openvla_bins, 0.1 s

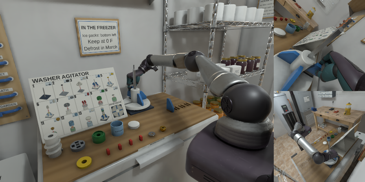R -38 -13 1007, -23 94 27, -84 -5 -54, 0, tips 15 37 124, 16 59 125, 7 45 63, -10 43 56, -22 41 51. Base. Camera 432, -4 -94 -33

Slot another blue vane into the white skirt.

128 128 128 128 128 128 0 128 128 128 128 128 128 128 128 128 128 128 128 128 128 128 128 128 128
